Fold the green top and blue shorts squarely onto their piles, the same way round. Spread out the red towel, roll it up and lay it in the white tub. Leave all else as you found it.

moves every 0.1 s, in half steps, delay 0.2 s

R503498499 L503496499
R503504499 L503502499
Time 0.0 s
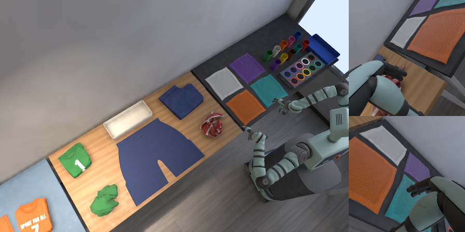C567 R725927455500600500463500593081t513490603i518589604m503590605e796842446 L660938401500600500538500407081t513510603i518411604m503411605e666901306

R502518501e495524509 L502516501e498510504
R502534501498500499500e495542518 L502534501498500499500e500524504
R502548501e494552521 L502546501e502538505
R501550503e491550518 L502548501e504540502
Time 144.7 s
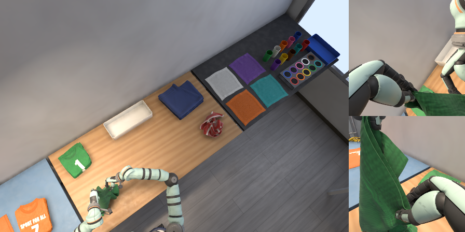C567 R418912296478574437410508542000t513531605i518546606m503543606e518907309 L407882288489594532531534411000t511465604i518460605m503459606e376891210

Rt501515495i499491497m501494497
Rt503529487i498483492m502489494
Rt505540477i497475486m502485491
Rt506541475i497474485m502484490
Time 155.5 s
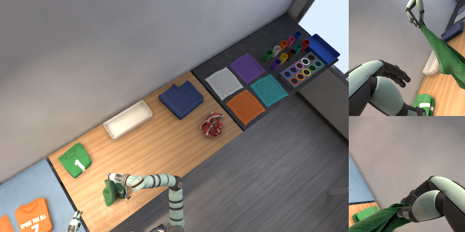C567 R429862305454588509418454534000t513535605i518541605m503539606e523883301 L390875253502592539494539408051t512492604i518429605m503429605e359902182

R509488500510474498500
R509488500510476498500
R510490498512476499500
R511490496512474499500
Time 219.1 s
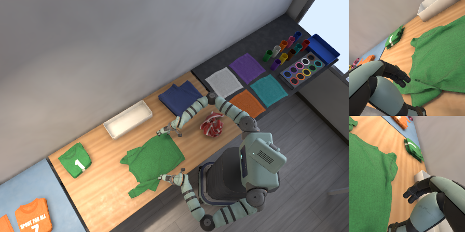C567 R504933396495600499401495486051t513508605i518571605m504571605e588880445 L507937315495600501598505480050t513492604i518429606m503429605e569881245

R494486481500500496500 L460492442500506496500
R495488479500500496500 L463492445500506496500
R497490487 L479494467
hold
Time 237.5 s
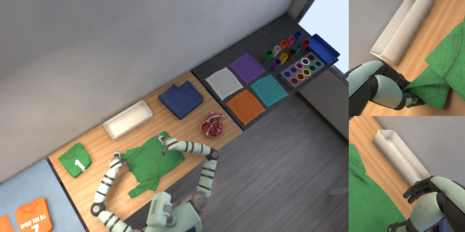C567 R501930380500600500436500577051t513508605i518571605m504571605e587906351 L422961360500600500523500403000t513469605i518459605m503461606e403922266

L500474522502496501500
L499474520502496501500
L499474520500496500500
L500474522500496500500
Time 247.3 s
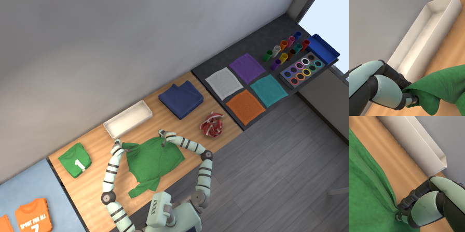C567 R500969406499600501439498579000t512529604i518541605m503542606e582928353 L426942377500600500531500405000t513469605i518459605m503461606e419912282

R503488495504500502500 L528472503500504500500
R503488495504500502500 L530472504500504500500
R503490495503500504500 L530472504
R503490495503500504500 L528472503500502500500
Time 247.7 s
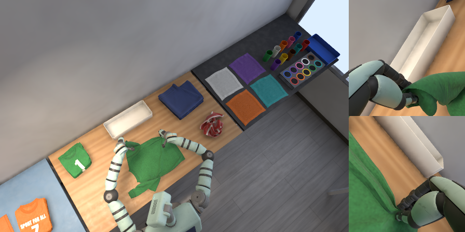C567 R501967405497600504439495579000t512529604i518541605m503542606e584927353 L433935379500600500527500404000t513469605i518459605m503461606e425908285

R500490496504500502500 L528472503500504500500
R500490496504500502500 L528472503500504500500
R503490495503500504500 L528474503501504498500
R503490495503500504500 L530474504
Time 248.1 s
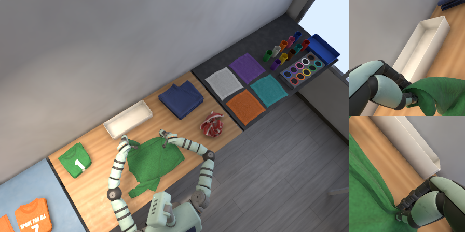C567 R501966405495600506439492579000t512529604i518541605m503542606e585927353 L439930381500600499525499403000t513469605i518459605m503461606e429906287

R502488492504500502500 L530474495502504501500
R503488490504500502500 L532478485
R503490490505500503500 L533480479500504500500
R505490489504500504500 L533482479
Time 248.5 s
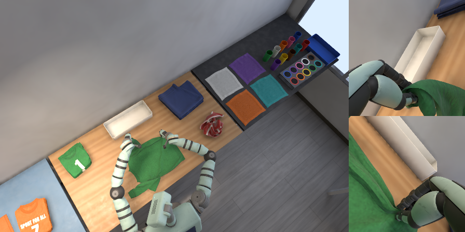C567 R502964404493599508439489579000t512529604i518541605m503542606e587927352 L445925381500600500523500403000t513469605i518459605m503461606e434903289

R505490489504500504500 L533482479500504500500
R505490491505500503500 L533482479500504500500
R505488491505500503500 L533482479498504499500
R505488489 L533480479499504497500e504488497
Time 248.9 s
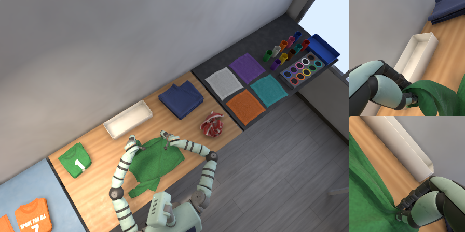C567 R503963402490599512440484578000t512529604i518541605m503542606e590926351 L453922377499600500520500402000t513469605i518459605m503461606e433901288

R504490488503500504500 L533480479501504498500e504484500
R503490490504500504500 L532482480500504500500
R505488489505500503500 L535480480500504500500
R505490489505500503500 L535482480500504500500
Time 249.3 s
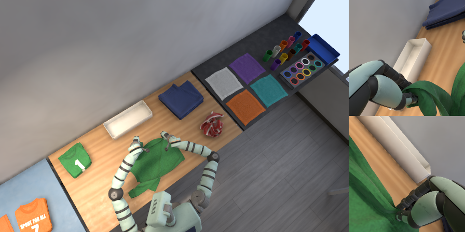C567 R504961401488598515440481578000t512529604i518541605m503542606e593926350 L460918374500600500517500401000t513469605i518459605m503461606e433898287

R505490491504500504500 L533480479500504500500
R505490491504500504500 L532482480
R503492490 L523486485498502499500
hold
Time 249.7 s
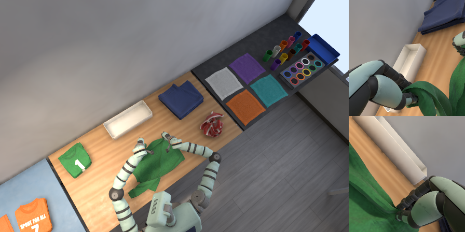C567 R505959400485597519441476577000t512529604i518541605m503542606e596925349 L468914370500600500514500401000t513469605i518459605m503461606e434895286

hold
hold
hold
hold
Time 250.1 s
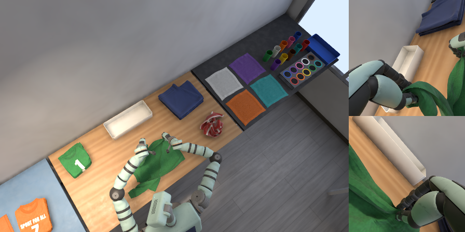C567 R505959399485597519441475577000t512529604i518541605m503542606e597925349 L470913369500600499514499401000t513469605i518459605m503461606e435894287

hold
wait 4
R503496495502500501500 L501504480
R505496491504500502500 L505510464503500499500
R503496490505500503500 L503512459
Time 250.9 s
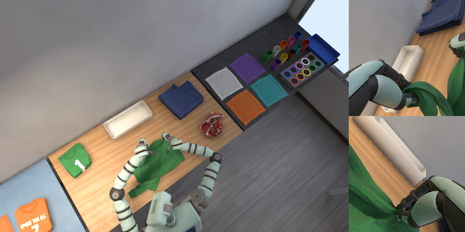C567 R505959399484597519441475577000t512529604i518541605m503542606e597925349 L470914368500600499514499401000t513469605i518459605m503461606e435894287

R503496490 L503512459
R505496491504500502500 L504510462
R505496491503500504500 L506510462500502500500
R505496491503500504500 L505512460
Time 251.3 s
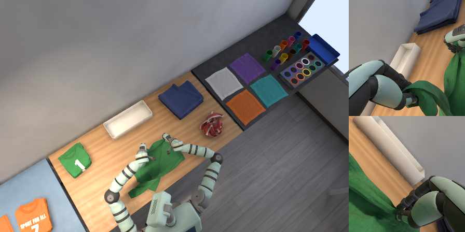C567 R506959397483596523441472576000t511529604i518541605m503542606e599925348 L471917359500600500514500401000t513469605i518459605m503461606e426895282

R505496491505500503500 L505512460
R505498491 L504512462
R505498491504500502500 L504512462
R503496490504500502500 L505512460
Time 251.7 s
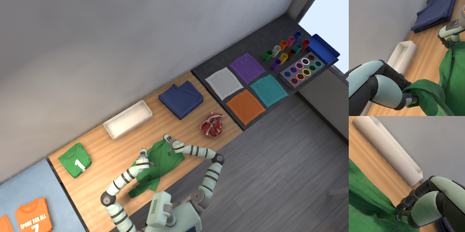C567 R507959396481595525442468575000t511529604i518541605m503542606e601925347 L472920352500600501513501401000t513469605i518459605m503461606e422895279

R505496491504500502500 L506512461
R505500491503500504500 L508516466
R504500493503500504500 L514520471500500500500
R504502493504500502500 L517524475
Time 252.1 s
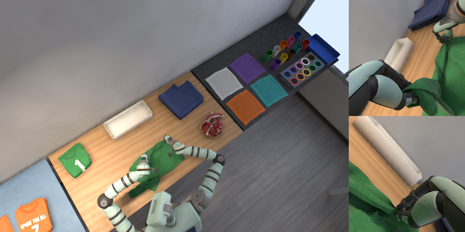C567 R508959395479594527442466574000t511529604i518541605m503542606e603925346 L474924344500600501513501401000t513469605i518459605m503461606e418895276

R502502492504500502500 L517524475
R502502492504500502500 L515524474
R504502493504500502500 L515524474
R504502493504500502500 L517524475
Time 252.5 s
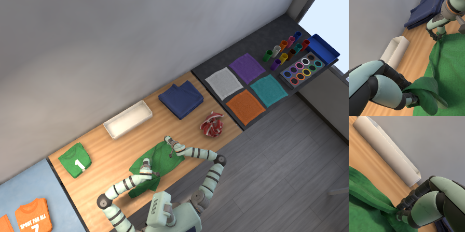C567 R509960394477593529443463573000t511529604i518541605m503542606e604926345 L477930339500600501513501401000t513469605i518459605m503461606e417895276

R502502492503500504500 L517524475
R502502492503500504500 L515524474
R504500493504500502500 L516524472
R504500493504500502500 L518524473
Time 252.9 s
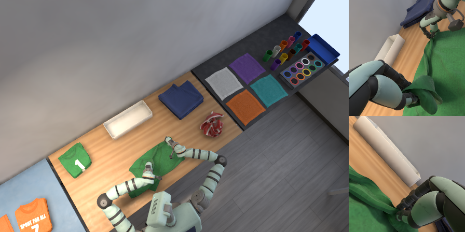C567 R509962393475592531444460573000t511529604i518541605m503542606e606927344 L481936334500600501513501401000t513469605i518459605m503461606e417896276

R504502493504500502500 L517522475
R504502493504500502500 L517524475
R504502493504500502500 L514522476
L508512484
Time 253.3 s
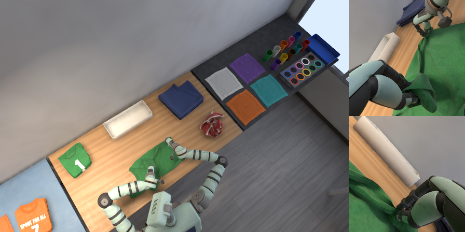C567 R510962392474591534444458571000t511530604i518541605m503542606e607928343 L485942329500600501513501401000t513469605i518459605m503461606e418897277

hold
hold
hold
hold
R499498497493500496500t506536480i497477486m502486491
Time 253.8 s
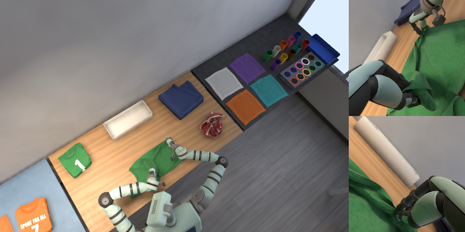C567 R511963391474590535445457571000t511530604i518541605m503542606e608928342 L487945326500600501513501401000t513469605i518459605m503461606e419897278

R499498497485500490500t504523490i499490495m501497496
R499500497482500487500t502497499i500516502m500513500
R497500496482500487500t501480500i501529501m500529500
R499500497484500487500t501475501i497530500m501526500
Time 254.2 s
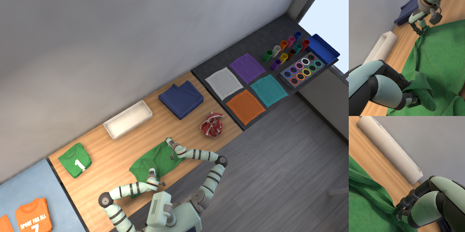C567 R511964391478594528443465574000t512530604i520541605m503544606e607927343 L487945326500600501513501401000t513469605i518459605m503461606e419897278

R499498497484500487500t500480501i497519499m501517499
R499498497482500487500t500491500i498507499
R501496498483500485500t500498500
R501496498485500486500
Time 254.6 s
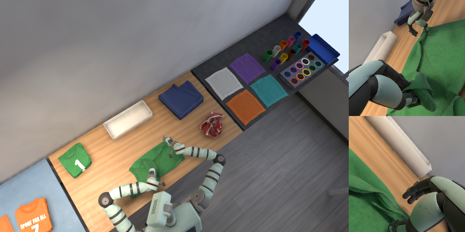C567 R511965391489598513440483578050t513508605i518571606m504571605e602924346 L487945326500600501513501401000t513469605i518459605m503461606e419897278

R501496498484500487500
R501496498482500487500m500499500
R502496496484500487500
R505496491490500493500
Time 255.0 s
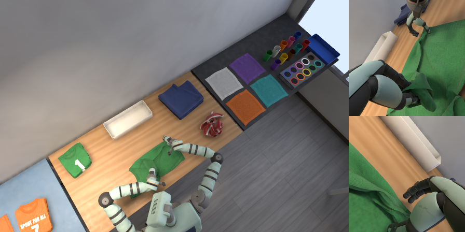C567 R512965390499600500439500579051t513508605i518571606m504571605e597923349 L487945326500600501513501401000t513469605i518459605m503461606e419897278

R509496487496500496500
R513496484
R512496481498500499500
R512496481498500499500
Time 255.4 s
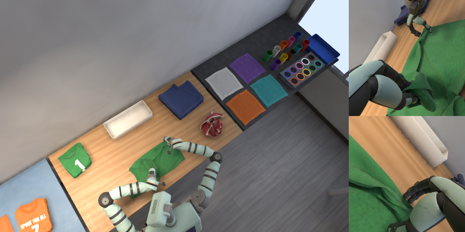C567 R513965389503600495439506579050t513508605i518571606m504570605e597922349 L487945326500600501513501401000t513469605i518459605m503461606e419897278

R513496484499500497500
R511496483499500497500
R511496483496500498500
R511496483
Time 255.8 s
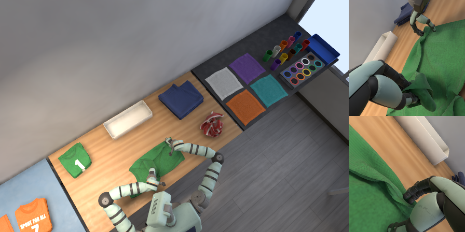C567 R516965385505600494439508579050t513508605i518571606m504570605e600921347 L487945326500600501513501401000t513469605i518459605m503461606e419897278

R513492487
R521474495502498501500
R528456503504496502500
R530446506505496503500
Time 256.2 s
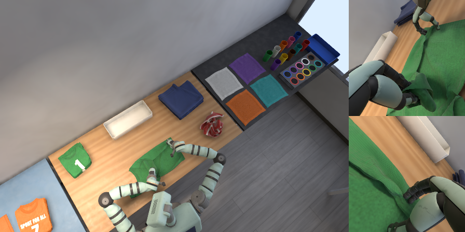C567 R519964382505600493439509578050t513508605i518571606m504570605e602919346 L487945326500600501513501401000t513469605i518459605m503461606e419897278

R529444508504496504500
R529446508504496504500
R531446509505496503500
R531446509505496503500
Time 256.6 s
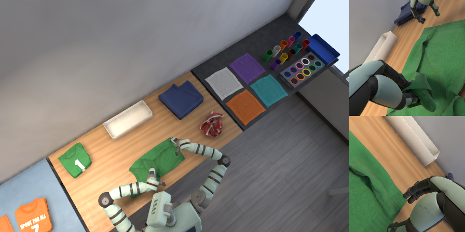C567 R525953385502600496436504577050t513508605i518571606m504570605e608914342 L487945326500600501513501401000t513469605i518459605m503461606e419897278

R528448507504496504500
R516468504
hold
R499496497
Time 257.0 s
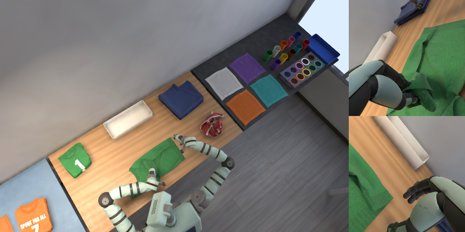C567 R532942387499600500433500575050t513508605i518571606m504570605e613908336 L487945326500600501513501401000t513469605i518459605m503461606e419897278

R499496497
R501496498 L501496498
R508496502 L500494509
R516496508 L499492520500498500500
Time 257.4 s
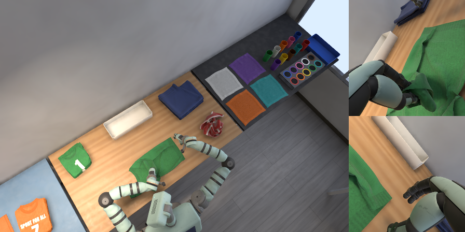C567 R532942387500600500433500575050t513508605i518571606m504570605e613908336 L487945326500600501513501401000t513469605i518459605m503461606e419897278

R519496512 L502490523500496500500
R517496511 L501490525500496500500
R517496511 L501490525500496500500
R518496509 L499492524
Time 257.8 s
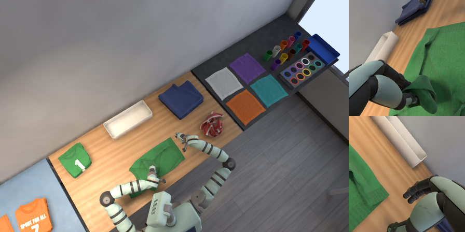C567 R535942390500600500433500575050t513508605i518571606m504570605e615907335 L487944331500600500515500401000t513469605i518459605m503461606e420898279

R518496509 L499492524502498501500
R517496511501500498500 L501492525502496501500
R511496505 L505500525498496504500
L509510527496496507500
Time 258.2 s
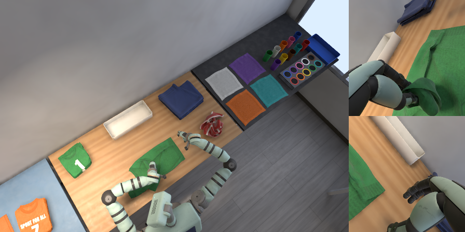C567 R539942392500600500433500575050t513508605i518571606m504570605e616907334 L487942337500600500517500401000t513469605i518459605m503461606e423898281

L512514526495496509500
L510516525495496509500
L510516525495496509500
L510514525495496509500
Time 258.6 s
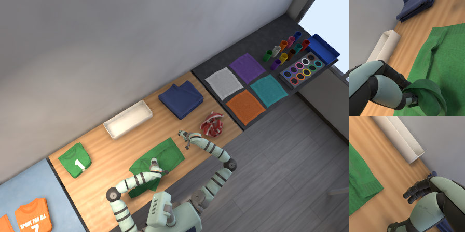C567 R540942393500600500433500575050t513508605i518571606m504570605e616907334 L489945344494600496520497402000t513469605i518459605m503461606e429898285

L510516525495496509500
L512516526495496509500
L512514526495494509500
L510514525495496509500
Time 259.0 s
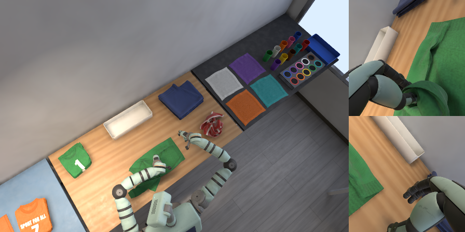C567 R540942393500600500433500575050t513508605i518571606m504570605e616907334 L491950350487599491524494403000t513469605i518459605m503461606e437900290

L510514525495496509500
L509514522496496507500
L507508513498498504500
hold
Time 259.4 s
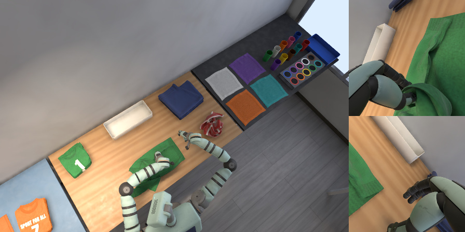C567 R540942393500600500433500575050t513508605i518571606m504570605e616907334 L493953356481597486528492404000t512469605i518459605m503461606e447902293

hold
hold
hold
hold
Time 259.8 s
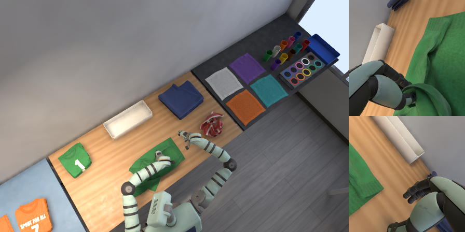C567 R540942393500600500433500575050t513508605i518571606m504570605e616907334 L494954357480597485529491405000t512469605i518459605m503461606e450904294

L499496497500502500500
R503496499500498500500 L502494501502512496500
R505496503500496500500 L505494503504522493500
R507494504500496500500 L506494505502526492500
R507494504500496500500 L508492506503528490500
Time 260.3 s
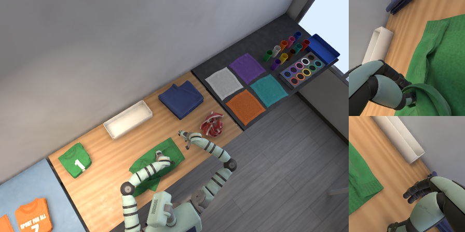C567 R541942393500600500433500574050t513508605i518571606m504570605e616907333 L494954358481597487522492403000t512469605i518459605m503461606e449904294

R508494502502496501500 L509492505503528490500
R508494502502496501500 L507492504503528490500
R507494504500496500500 L507494504503528490500
R507496504500496500500 L506494505503528490500
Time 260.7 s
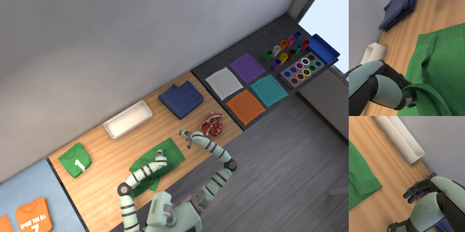C567 R543941395500600500430500571050t513508605i518571606m504570605e617906333 L497953360486599493498493400000t512469605i518459605m503461606e442909294

R507496504500496500500 L505492507503528490500
R508494502 L508494506503526490500
R508494502500496500500 L509494505503526490500
R507494504500496500500 L509492505503528490500
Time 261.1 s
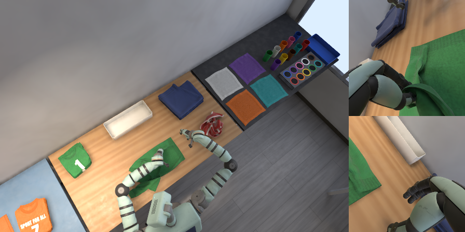C567 R544941396500600500428500570050t513508605i518571606m504570605e617906333 L498952362492600497479495402000t512469605i518459605m503461606e439913293

R507496504500496500500 L506492505503528490500
R506496501 L506494505504528493500
R503496499 L508498506503528495500
L510502507501530498500
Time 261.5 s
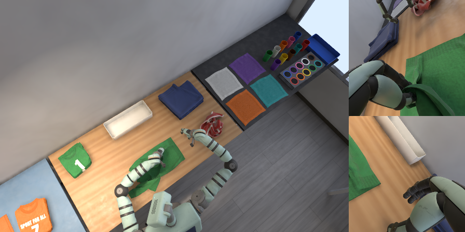C567 R546941397500600500426500568050t513508605i518571606m504570605e617906332 L500952364498600500459499409000t512469605i518459605m503461606e438918293

L510504507500530500500
L507502508500530500500
L507502508500530500500
L508504506500530500500
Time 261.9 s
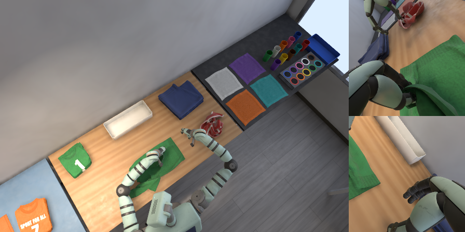C567 R546941398500600500426500568050t513508605i518571606m504570605e617906332 L502953366500600500439500421000t512469605i518459605m503461606e440922294

L508504506500530500500
L509504509500530500500
L509502509502530501500
L509500509502530501500
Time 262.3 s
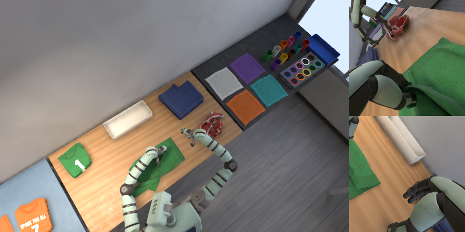C567 R546941398500600500426500568050t513508605i518571606m504570605e617906332 L504954369500600500422500437000t512469605i518459605m503461606e445925295

L508502506500530500500
L507504504500528500500
L504500500502516501500
L501498498
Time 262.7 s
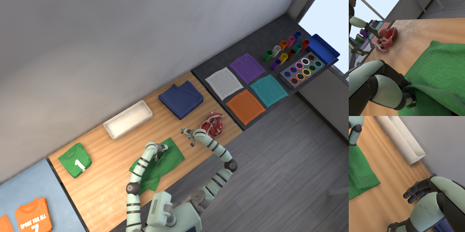C567 R546941398500600500426500568050t513508605i518571606m504570605e617906332 L506955372500600500410499456000t512469605i518459605m503461606e455924297

hold
L498496495500500500500
hold
hold
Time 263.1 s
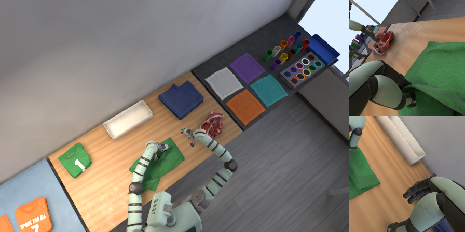C567 R546941398500600500426500568050t513508605i518571606m504570605e617906332 L507956372499600500408499460000t512469605i518459605m503461606e459923298

hold
hold
L499496493
L498496490
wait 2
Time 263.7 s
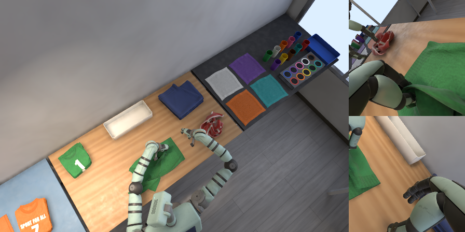C567 R546941398500600500426500568050t513508605i518571606m504570605e617906332 L507956372499600500408499461000t512469605i518459605m503461606e459923298

hold
L500502496501498498500
L502510496501494498500
L500512496500492500500
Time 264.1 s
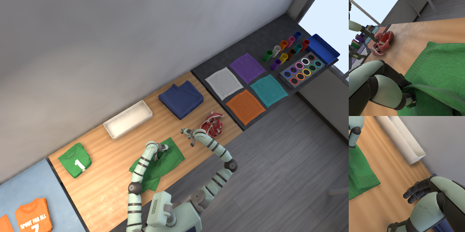C567 R546941398500600500426500568050t513508605i518571606m504570605e617906332 L507956372499600500408499461000t512469605i518459605m503461606e458923297

L501512494500492500500
L503512495501492498500
L503512495501492498500
L500506496
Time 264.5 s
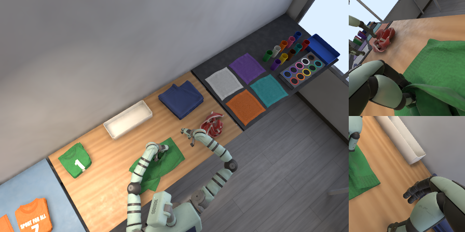C567 R546941398500600500426500568050t513508605i518571606m504570605e617906332 L507959372500600500410500456000t512469605i518459605m503461606e456926297

hold
hold
hold
L500494496t505464480i497524486m502513492
Lt503477489i498511494m500502497
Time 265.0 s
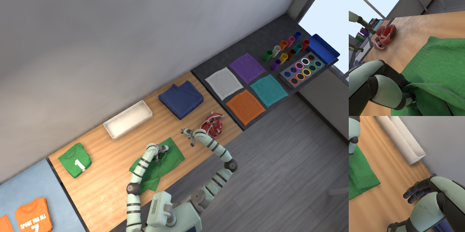C567 R546941398500600500426500568050t513508605i518571606m504570605e617906332 L507961372500600500412501453000t512468605i518459605m503461606e455928297

L500492496500498500500t501506500i500486502m500478502
Lt500527500i500469501m499463501
L497492496500500500500t500533500i497468500m500469500
L497492496t500525499i498476498m501485498
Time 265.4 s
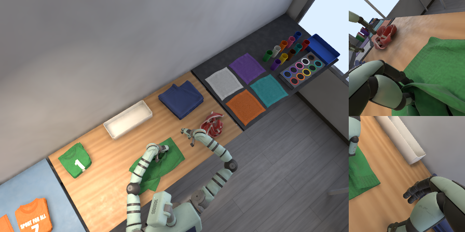C567 R546941398500600500426500568050t513508605i518571606m504570605e617906332 L508960372500600500412500452004t513468604i521454606m502451606e455927297

Lt500510499i498490498m501493498
L500494496
L500492496i499499500
hold
